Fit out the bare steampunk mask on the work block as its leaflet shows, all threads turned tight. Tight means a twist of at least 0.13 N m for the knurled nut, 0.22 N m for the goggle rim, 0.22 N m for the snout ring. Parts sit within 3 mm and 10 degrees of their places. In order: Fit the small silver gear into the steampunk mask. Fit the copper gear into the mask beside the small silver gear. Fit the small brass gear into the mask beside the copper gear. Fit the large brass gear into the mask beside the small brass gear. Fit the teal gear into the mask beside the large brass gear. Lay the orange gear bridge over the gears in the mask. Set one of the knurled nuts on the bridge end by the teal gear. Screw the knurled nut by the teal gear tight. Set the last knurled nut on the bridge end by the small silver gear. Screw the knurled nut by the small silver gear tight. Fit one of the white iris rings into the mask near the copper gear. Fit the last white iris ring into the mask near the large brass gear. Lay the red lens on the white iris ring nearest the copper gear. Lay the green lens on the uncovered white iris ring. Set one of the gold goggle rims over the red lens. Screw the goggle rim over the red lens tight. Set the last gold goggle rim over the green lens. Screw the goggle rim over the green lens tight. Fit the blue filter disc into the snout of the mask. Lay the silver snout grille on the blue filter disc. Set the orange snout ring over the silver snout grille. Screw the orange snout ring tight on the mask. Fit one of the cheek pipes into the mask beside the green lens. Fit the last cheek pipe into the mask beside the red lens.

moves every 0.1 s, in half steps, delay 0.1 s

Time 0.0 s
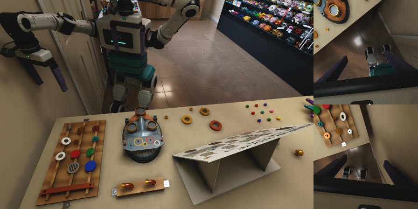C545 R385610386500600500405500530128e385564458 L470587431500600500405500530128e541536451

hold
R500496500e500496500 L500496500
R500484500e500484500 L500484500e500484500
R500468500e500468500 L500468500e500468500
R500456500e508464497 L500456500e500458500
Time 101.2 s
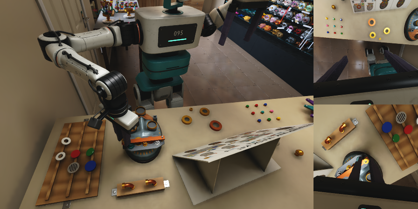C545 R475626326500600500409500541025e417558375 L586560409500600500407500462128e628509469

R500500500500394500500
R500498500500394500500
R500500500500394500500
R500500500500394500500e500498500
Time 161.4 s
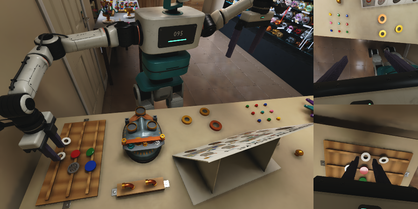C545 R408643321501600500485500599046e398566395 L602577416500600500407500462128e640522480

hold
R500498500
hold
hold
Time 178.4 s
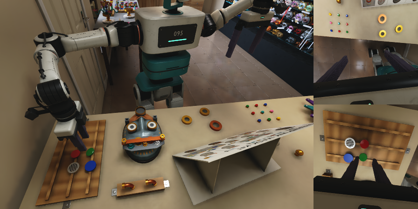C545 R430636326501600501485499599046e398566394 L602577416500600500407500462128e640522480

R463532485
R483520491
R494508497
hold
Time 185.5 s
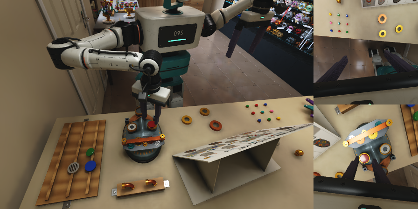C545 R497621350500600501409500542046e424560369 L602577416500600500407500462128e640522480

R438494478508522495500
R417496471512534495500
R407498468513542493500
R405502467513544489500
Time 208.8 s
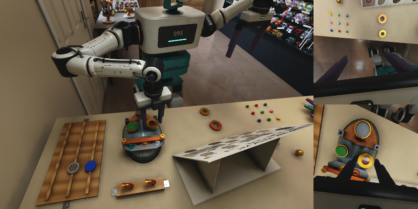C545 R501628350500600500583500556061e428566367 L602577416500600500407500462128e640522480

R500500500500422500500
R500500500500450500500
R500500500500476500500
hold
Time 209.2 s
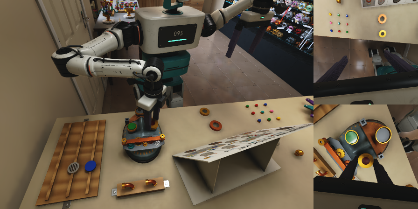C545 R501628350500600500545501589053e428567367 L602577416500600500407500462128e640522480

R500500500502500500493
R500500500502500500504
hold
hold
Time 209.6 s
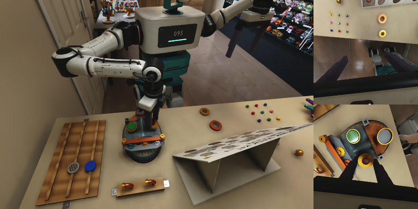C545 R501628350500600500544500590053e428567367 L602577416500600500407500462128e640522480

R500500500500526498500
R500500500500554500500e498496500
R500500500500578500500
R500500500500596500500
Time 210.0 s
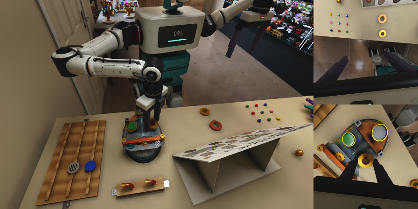C545 R501628350500600500573500568053e428566367 L602577416500600500407500462128e640522480

R500500500500604500500e500496498
R500500500500600500500
R500500500500576500500
R500500500500550500500
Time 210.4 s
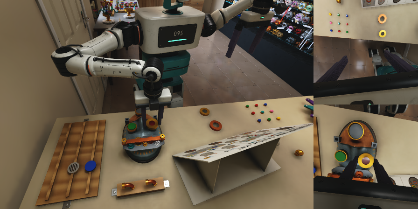C545 R501628350500600500600500504053e428566367 L602577416500600500407500462128e640522480

R502500500500538500500
R502500500500534500500
R502500500500534500500
R502500500500540500500
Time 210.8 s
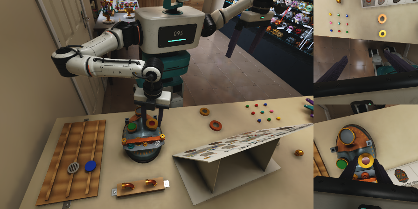C545 R501628350500600500597500476053e428567367 L602577416500600500407500462128e640522480

R502500500500564500500e500496498
R502500500500592500500
R502500500500604500500
R502500500500606500500e500498498
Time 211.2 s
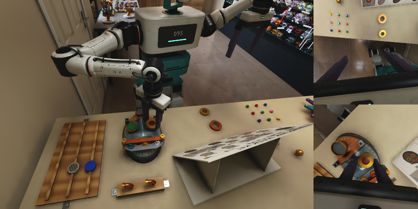C545 R501628350500600500564500423053e428566367 L602577416500600500407500462128e640522480

R502500500500606500500
R502500500500600500500
R502500500500576500500
R502500500500550500500e500496498
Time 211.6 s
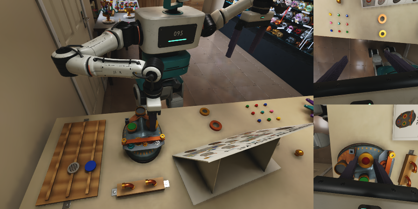C545 R501628350499600500498500400053e428566367 L602577416500600500407500462128e640522480

R502500498500536500500
R502500498500534498500
R502500498500536498500
R502500498500540500500
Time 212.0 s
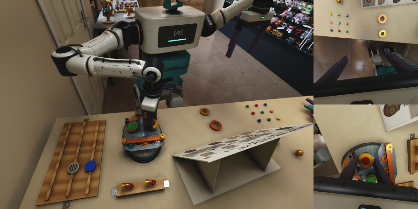C545 R501629350500600500470500405053e428566367 L602577416500600500407500462128e640522480

R502500498500564500500
R502500498500592500500e498496500
R502500498500604498500
R502500498498606500500
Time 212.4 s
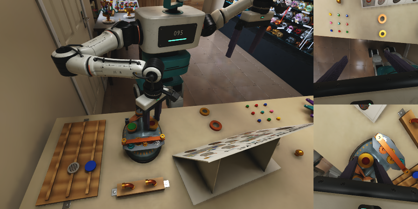C545 R501629351500600501419500441053e428566367 L602577416500600500407500462128e640521480

R502500498498606500500e500496500 Le498500500
R502500498500606500500
R502500498500606498500
R502500498498606500500
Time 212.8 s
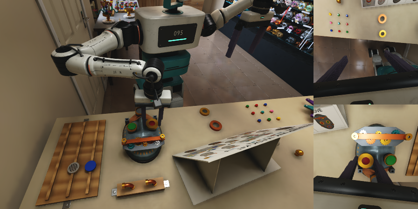C545 R501629351500600501402500518053e428566367 L602577416500600500407500462128e640521480

R502500498498606500500e498496500
R502500498500606500500
R500500498500606498500
R500500498498600500510
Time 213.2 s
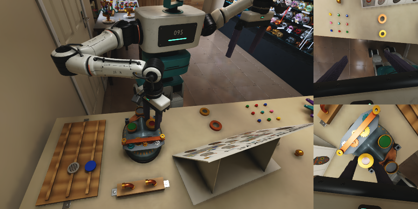C545 R501629350500600501446499584053e428566367 L602577416500600500407500462128e640521480

R500500498498566500507
R500500498500532500500e498494500 Le498500500
R500500498500516498500
R500500498498512500500
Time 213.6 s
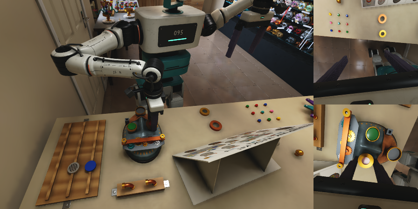C545 R501629350500600500478500597060e428565367 L602577416500600500407500462128e640521480

R500500502500512500500
R500500502500512500500
R500500500500508500500
hold
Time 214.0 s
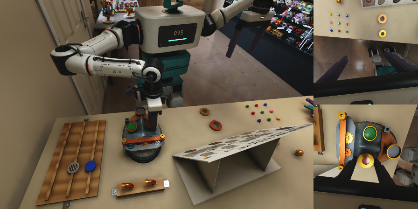C545 R501629350500600500486500599060e428565367 L602577416500600500407500462128e640521480

hold
R500502500500474500500
R500502500500446500500
R500500500500422500500
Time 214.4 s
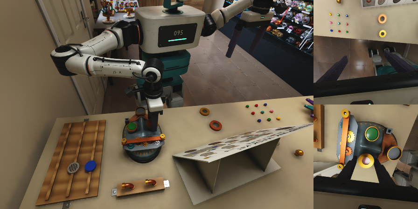C545 R501629350500600500466500594060e428565367 L602577416500600500407500462128e640521480

R500498500500404500500
R500500500500396500500e500496500 Le498500500
R500500500500394500500
R500498500500394500500
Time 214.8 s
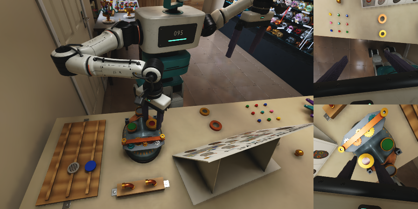C545 R501629350500600500410500544060e428565367 L602577416500600500407500462128e640521480

R500500500500394500500
R500502500500394500500e500500498
R500500500500394500500
R500498500500394500500
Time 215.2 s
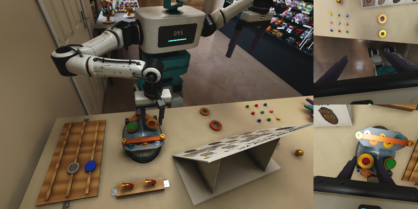C545 R501629350500600500407500464060e428566367 L602577416500600500407500462128e640521480

R500500500500394500500
R500500500500394500500e500496500 Le498500500
R500500500500394500500 Le502506498
R500500500500394500500
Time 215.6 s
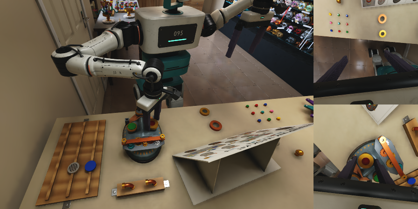C545 R501629350500600500462500407060e428566367 L602577416500600500407500462128e640522480

R500500500500396500500
R500500500500396500500
R500500500500394500500e498498498
R500500500500394500500
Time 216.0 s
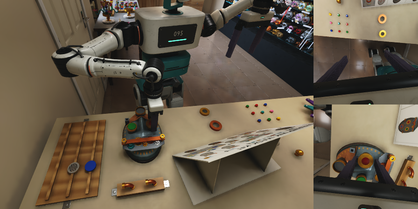C545 R501629350500600500541501409060e428566367 L602577416500600500407500462128e640522480

R500500500500394498500
R500500500500394498500e498498500
R500500500500394500500
R500500500500394500500
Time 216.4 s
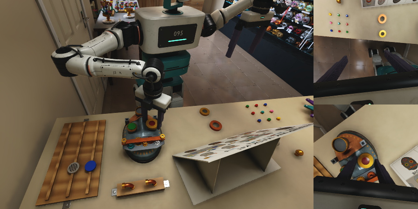C545 R501629350500600500595500467060e428566367 L602577416500600500407500462128e640522480

R500500500500394500500
R500500498500394500500e498496498
R500500500500394498500
R500500500500394498500
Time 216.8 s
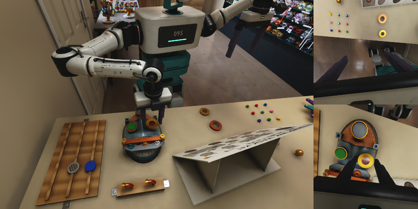C545 R501629350500600500588500547060e428566367 L602577416500600500407500462128e640522480

R500500500500400500488
R500500500500422500500
R500500500500450500500
R500500500500476500500
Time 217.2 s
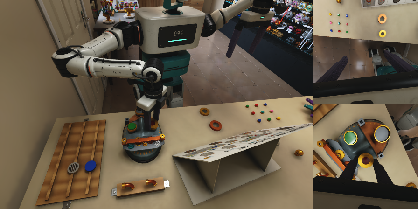C545 R501629350500600500547500588053e428567367 L602577416500600500407500462128e640522480

R500500500500492500500
R500500500500500500493
hold
R500500500500500500504
hold
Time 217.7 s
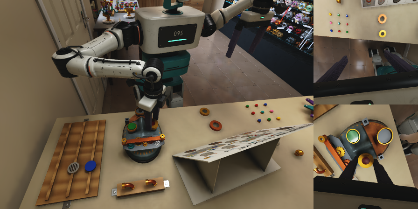C545 R501629350500600500544500590053e428567367 L602577416500600500407500462128e640522480

hold
R500502500500526500500e496492500
R500502500500554500500
R500502500500578500500
R500502500500596500500
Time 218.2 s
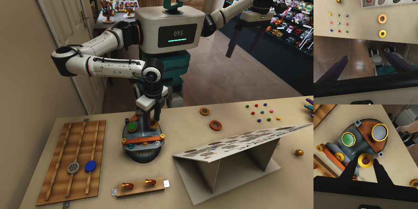C545 R501629350500600500573500568053e428566367 L602577416500600500407500462128e640522480

R500502500500604500500
R500502500500606500500e500496498
R500502500500606500500
R500502500500606500500
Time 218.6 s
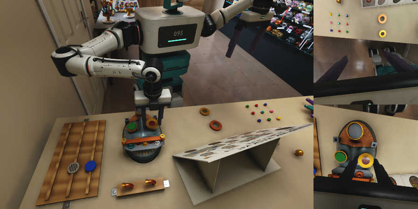C545 R501629350500600500600500494053e428566367 L602577416500600500407500462128e640522480

R500502502500606500500
R502502502500606500500e502496498
R502502500502606500500
R502502500502606500500
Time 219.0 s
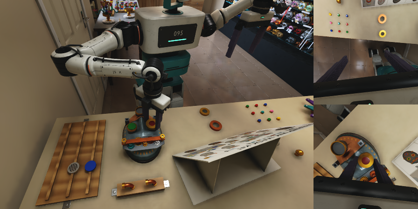C545 R501629350500600500564500423053e428566367 L602577416500600500407500462128e640522480

R502502500500606500500
R502502500500606500500
R502502500500606500500e500496498
R502502500500606500500
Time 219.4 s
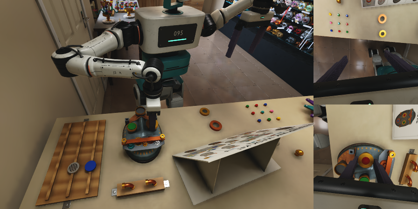C545 R500629350500600500487500401053e428566367 L602577416500600500407500462128e640522480

R504502500500606500500
R502500498500606500500
R502500498500606498500e498498498
R502500498500606498500
